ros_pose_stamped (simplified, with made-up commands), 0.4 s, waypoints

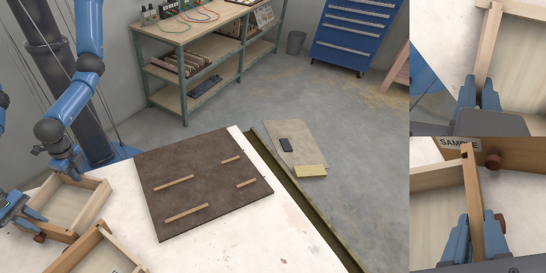R 583 -269 812, 50 41 -76, 64 -77 0, 20. L 467 -122 815, 0 0 -100, 63 -77 0, 11. Base. Camera 1145 -55 1511, -57 42 -70, 60 80 0
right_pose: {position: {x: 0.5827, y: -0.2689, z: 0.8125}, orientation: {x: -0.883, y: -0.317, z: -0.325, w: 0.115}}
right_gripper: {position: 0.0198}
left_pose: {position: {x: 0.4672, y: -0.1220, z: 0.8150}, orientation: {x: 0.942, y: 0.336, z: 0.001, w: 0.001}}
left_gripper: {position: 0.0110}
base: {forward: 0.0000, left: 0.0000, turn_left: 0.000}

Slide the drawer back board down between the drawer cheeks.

right_pose: {position: {x: 0.5876, y: -0.2729, z: 0.8111}, orientation: {x: -0.884, y: -0.318, z: -0.322, w: 0.118}}
right_gripper: {position: 0.0000}
left_pose: {position: {x: 0.4644, y: -0.1178, z: 0.7901}, orientation: {x: 0.941, y: 0.337, z: -0.003, w: 0.000}}
left_gripper: {position: 0.0000}
base: {forward: 0.0001, left: 0.0002, turn_left: 0.000}
